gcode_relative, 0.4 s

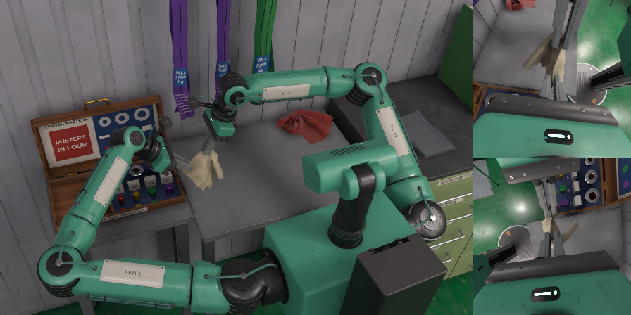R 506 167 226, 2 37 -93, 100 -5 0, 6. L 511 226 179, -5 -74 -67, -100 6 1, 7. Base. Camera -528 554 1282, 65 -30 -70, -40 -92 3

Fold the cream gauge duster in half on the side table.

T1 G91 G1 X-0.7 Y-4.6 Z0.9 A0.0 B0.0 C-0.5 S5.4
T2 G91 G1 X-0.7 Y-4.8 Z1.9 A0.4 B0.0 C-0.5 S5.5
